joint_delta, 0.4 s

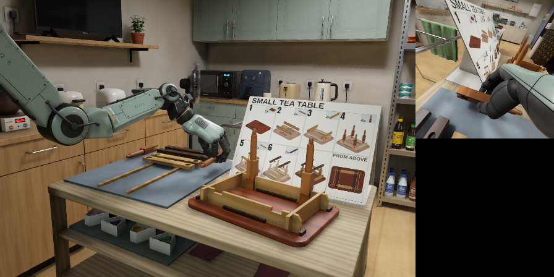R joints 19 32 73 -33 -75 86, 726 -333 70, 40 -6 -91, -13 -99 1, 21, tips 19 35 148, 31 75 150, 8 76 150, -13 52 68. Torso joints 655. Base. Camera -320 -729 381, 90 37 -22, 38 -92 2

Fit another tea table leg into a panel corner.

R501454563468556407485t502515496i499492498m500493498r500500500 B500500500
